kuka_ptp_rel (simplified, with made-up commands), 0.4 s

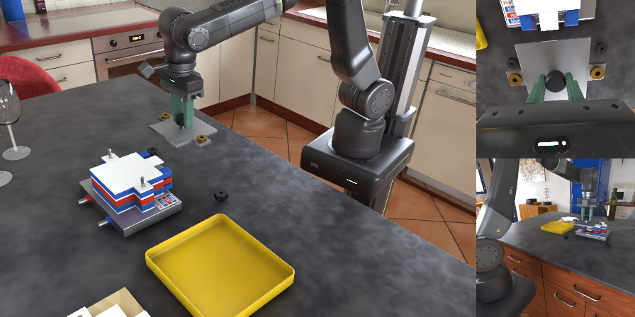R joints 20 36 70 0 74 -12, 552 -245 165, 0 0 -100, -14 -99 0, 34. Torso joints 529. Base. Camera 1164 431 628, -66 -54 -53, -65 76 4

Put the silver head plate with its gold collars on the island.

PTP_REL {A1 1.13, A2 -1.45, A3 11.35, A4 -0.02, A5 -9.84, A6 -1.14}
GRIP(0.4)
